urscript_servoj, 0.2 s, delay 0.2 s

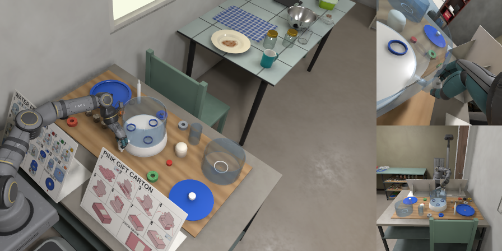R joints -40 84 -71 58 37 79 96, 572 -7 114, 0 0 -100, -22 -97 0, 22, tips 9 20 104, 20 55 105, 5 55 105. Torso joints 579. Base. Camera -45 -706 1317, 57 34 -75, 62 -78 11
servoj([-0.7061, 1.4602, -1.2439, 1.0103, 0.6416, 1.3822, 1.6750])
rq_move(185)
set_thumb([0.009, 0.020, 0.104])
set_index([0.020, 0.055, 0.105])
set_middle([0.005, 0.055, 0.105])
set_torso([0.579])
set_base([0.000, 0.000, 0.0000])

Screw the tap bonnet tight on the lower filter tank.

servoj([-0.7051, 1.4584, -1.2432, 1.0099, 0.6424, 1.3854, 1.6763])
rq_move(144)
set_thumb([0.010, 0.013, 0.104])
set_index([0.020, 0.063, 0.105])
set_middle([0.005, 0.064, 0.106])
